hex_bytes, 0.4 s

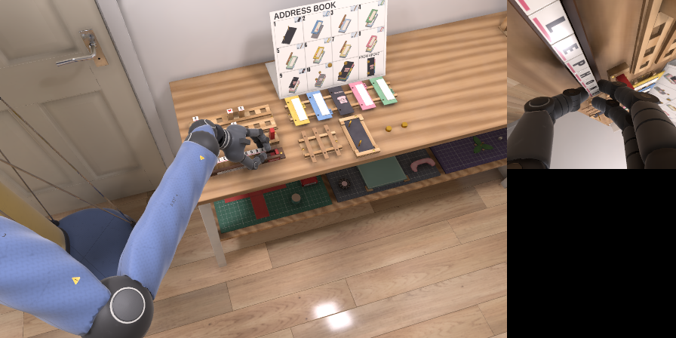R 11 1012 660, 61 75 27, 6 -38 92, 7, tips 0 -15 176, 15 18 178, -15 11 176. Base. Camera 1067, -1 86 51, 100 2 0

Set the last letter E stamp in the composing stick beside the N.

7F68097F4800800800F618007AD81680088C82280080D800800800800
